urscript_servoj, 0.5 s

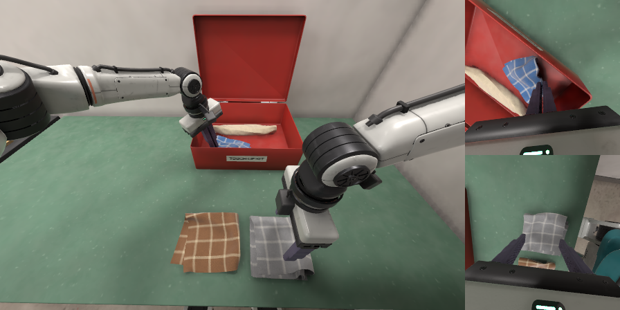R joints 119 34 -117 136 100 -67 5, 288 -123 883, 0 0 -100, -100 2 0, 90. L joints 100 17 -112 66 107 -63 89, 610 72 863, 17 -17 -97, -67 70 -24, 4. Torso joints 311. Base. Head 0 46. Camera 151 0 1281, 70 0 -72, 0 -100 0
servoj([2.0784, 0.5988, -2.0414, 2.3752, 1.7535, -1.1641, 0.0888]) # right
rq_move(76) # right
servoj([1.7409, 0.2920, -1.9589, 1.1556, 1.8666, -1.0921, 1.5583]) # left
rq_move(247) # left
set_torso([0.311])
set_base([0.000, 0.000, 0.0000])
set_head([0.0020, 0.7991])

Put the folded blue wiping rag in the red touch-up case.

servoj([2.0813, 0.6004, -2.0385, 2.3750, 1.7590, -1.1666, 0.0864]) # right
servoj([1.7217, 0.2555, -2.0062, 1.1015, 1.9046, -1.1533, 1.5271]) # left
rq_move(245) # left
set_torso([0.309])
set_head([0.0033, 0.8011])
